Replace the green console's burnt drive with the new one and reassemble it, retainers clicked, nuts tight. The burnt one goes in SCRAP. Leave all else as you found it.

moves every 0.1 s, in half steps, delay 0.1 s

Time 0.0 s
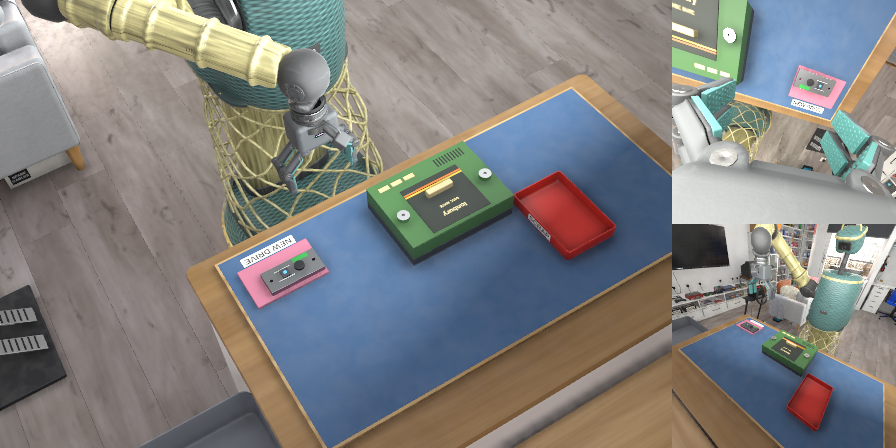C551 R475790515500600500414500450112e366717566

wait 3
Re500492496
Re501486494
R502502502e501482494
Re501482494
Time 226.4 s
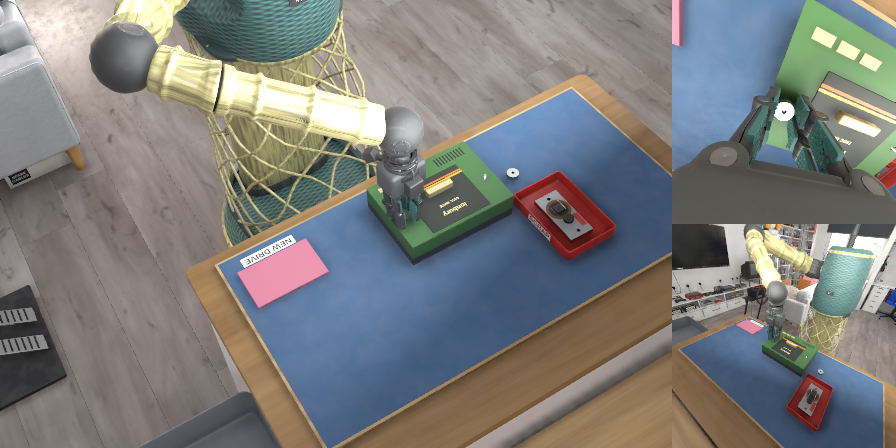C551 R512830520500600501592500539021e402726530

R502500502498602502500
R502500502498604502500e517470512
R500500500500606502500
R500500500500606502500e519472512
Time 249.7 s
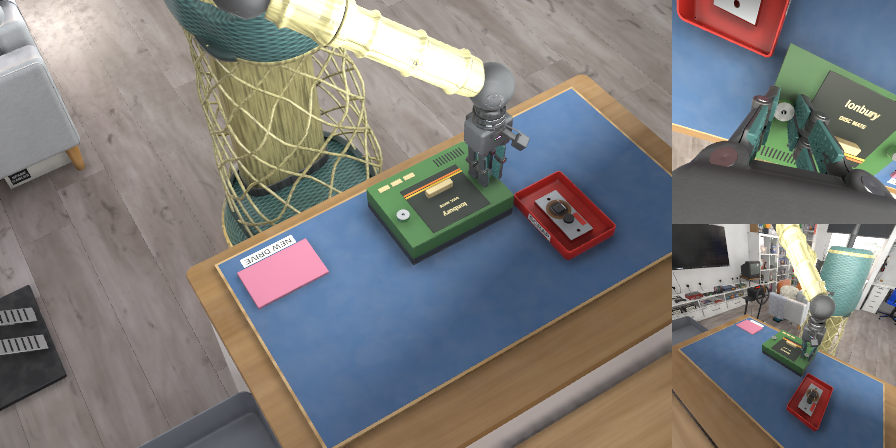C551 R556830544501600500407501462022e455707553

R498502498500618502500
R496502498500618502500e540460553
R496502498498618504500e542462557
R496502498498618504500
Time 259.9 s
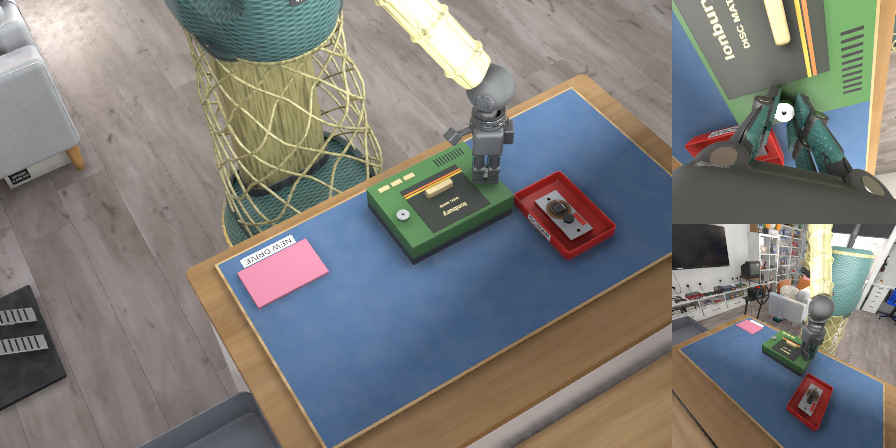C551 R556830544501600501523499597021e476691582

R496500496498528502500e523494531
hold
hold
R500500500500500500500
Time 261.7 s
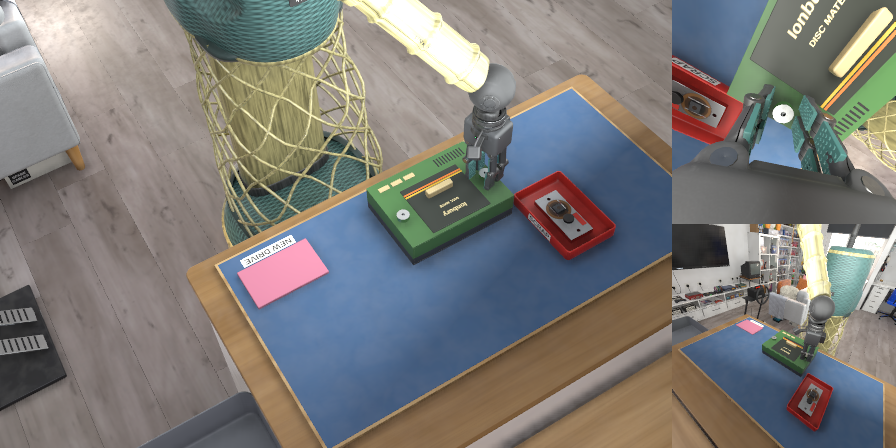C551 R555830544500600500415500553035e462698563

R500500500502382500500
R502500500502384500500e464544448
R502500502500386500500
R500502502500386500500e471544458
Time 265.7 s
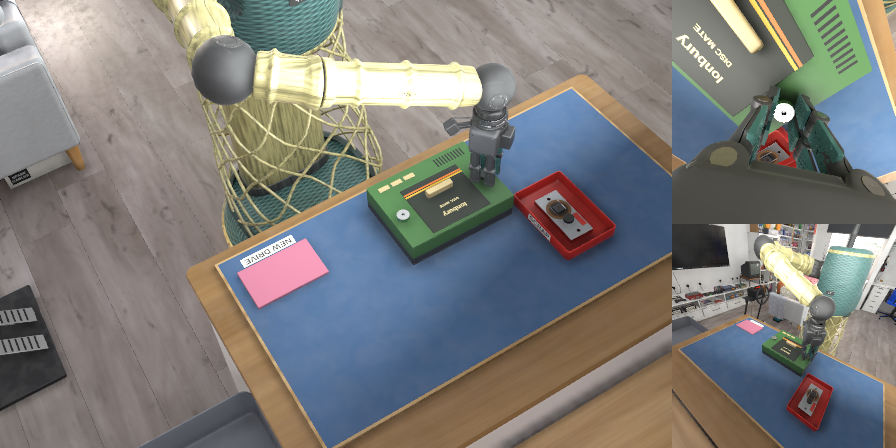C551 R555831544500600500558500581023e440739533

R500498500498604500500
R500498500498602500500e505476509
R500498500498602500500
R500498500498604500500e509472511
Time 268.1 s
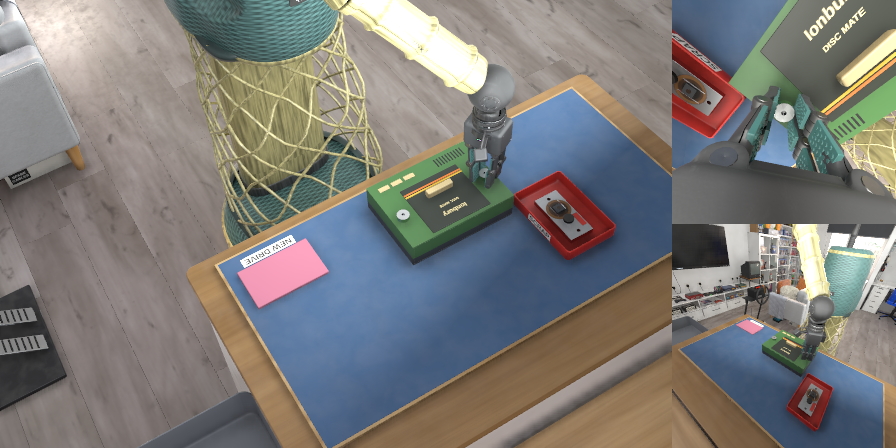C551 R556831544500600500431500573022e466696568

hold
R498500498502456498504
hold
hold
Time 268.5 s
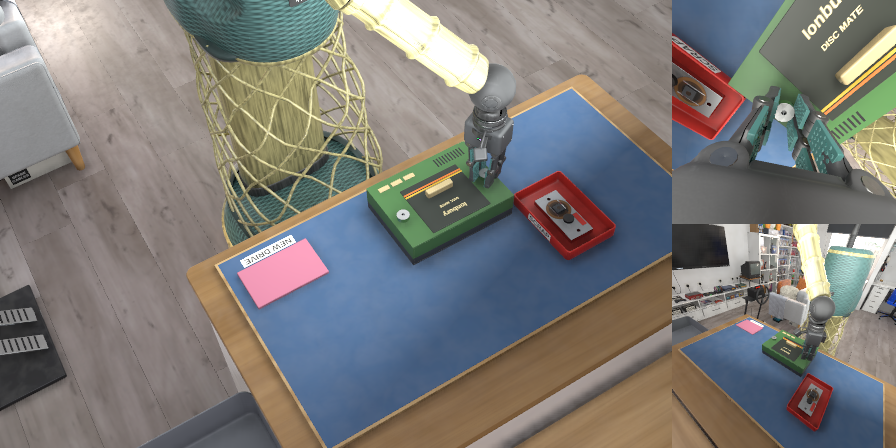C551 R556831544500600501418500558021e463699563

R500500498498498498540
R498500498498498498540
R498502502500498500538
hold
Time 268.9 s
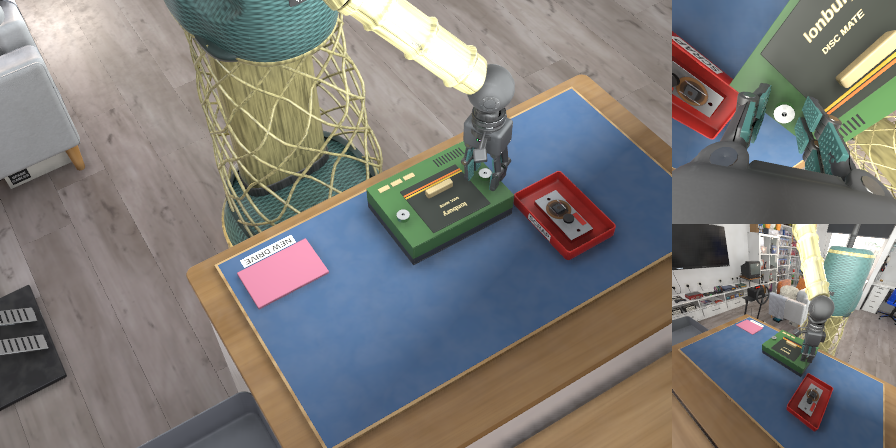C551 R555831543501600500418501557070e462698563

R502494502
R500474500
R498448502
R495420506
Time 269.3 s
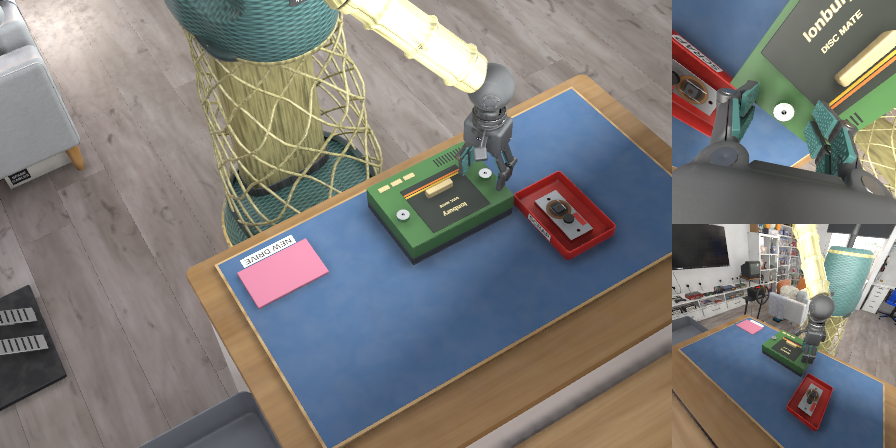C551 R555827543501600500418500557070e461695565

R489402509e460448518
R476400517e448444518
R463412526e445442524
R456436529e451448525
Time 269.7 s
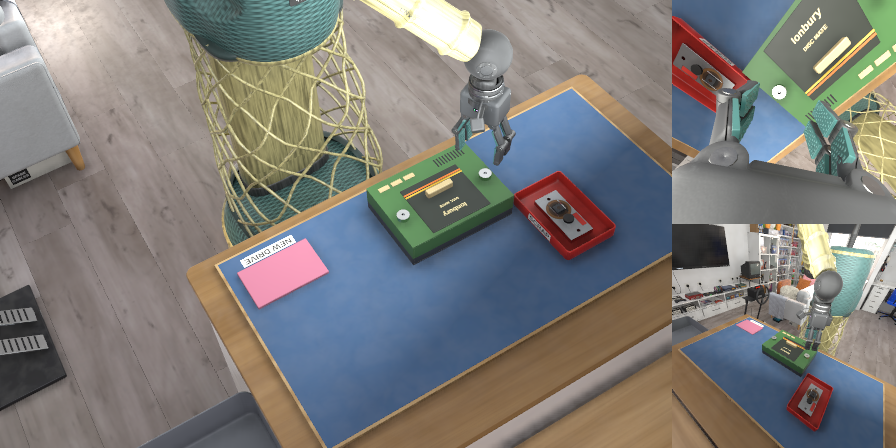C551 R552807546501600500418501557070e450683569

R458458529e458460519
R471478523500500502500e473476511
R483490512e483488504
R491496505e492494501
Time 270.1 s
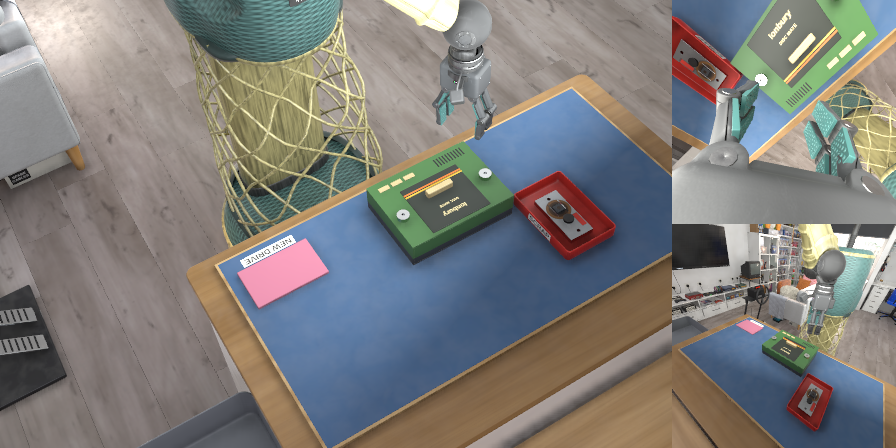C551 R544799552501600499418501557070e443676572

R496498504e498498502
hold
hold
hold
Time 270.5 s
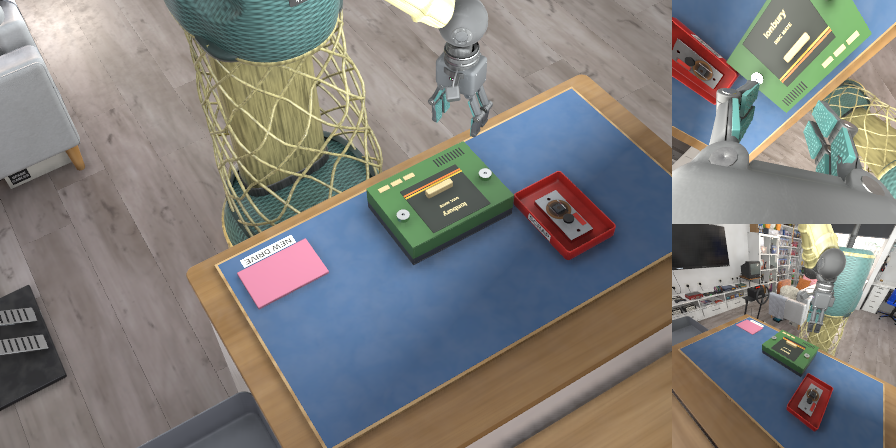C551 R543798552500600499418501557070e443676573

hold
hold
hold
hold
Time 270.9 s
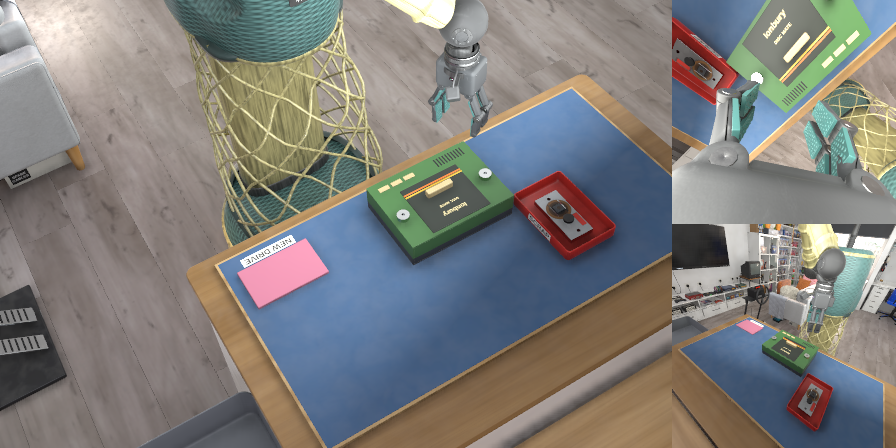C551 R543798552500600500418500557070e443676573

hold
hold
hold
hold
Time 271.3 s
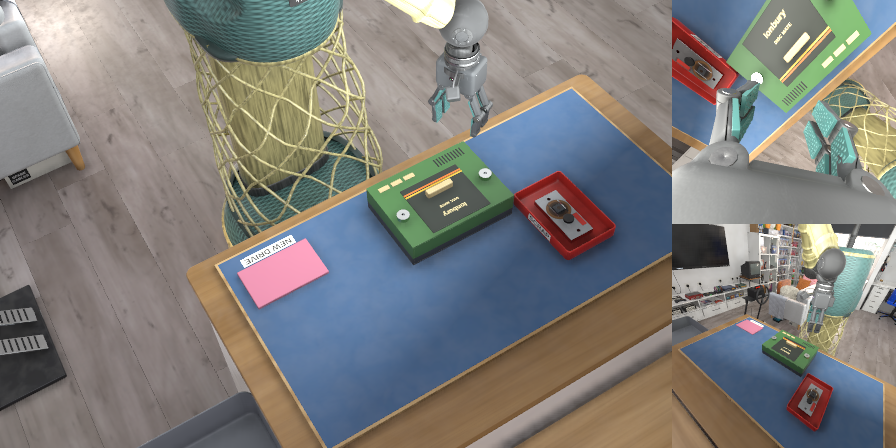C551 R543798552500600500418500557070e443676573

done
